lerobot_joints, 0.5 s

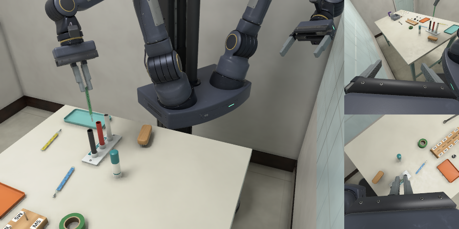R joints 37 -19 -33 97 8 72 104, 170 -541 253, 43 -1 -90, -2 -100 0, 10. L joints -8 5 -4 104 43 63 65, 424 72 299, 17 -84 -51, -96 -1 -30, 110. Torso joints 436. Camera 933 -759 659, -69 47 -56, 56 83 -1
{"right_j1.pos": 37.1, "right_j2.pos": -19.3, "right_j3.pos": -33.5, "right_j4.pos": 97.3, "right_j5.pos": 8.1, "right_j6.pos": 71.8, "right_j7.pos": 104.4, "right_grip.pos": 9, "left_j1.pos": -7.8, "left_j2.pos": 5.5, "left_j3.pos": -4.2, "left_j4.pos": 103.9, "left_j5.pos": 43.0, "left_j6.pos": 63.3, "left_j7.pos": 65.2, "left_grip.pos": 100, "t1.pos": 435.9}

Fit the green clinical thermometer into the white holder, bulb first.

{"right_j1.pos": 40.6, "right_j2.pos": -31.5, "right_j3.pos": -28.8, "right_j4.pos": 108.1, "right_j5.pos": 1.8, "right_j6.pos": 72.2, "right_j7.pos": 107.4, "right_grip.pos": 7, "left_j1.pos": -7.8, "left_j2.pos": 5.5, "left_j3.pos": -4.2, "left_j4.pos": 103.9, "left_j5.pos": 43.1, "left_j6.pos": 63.3, "left_j7.pos": 65.2, "left_grip.pos": 100, "t1.pos": 435.9}
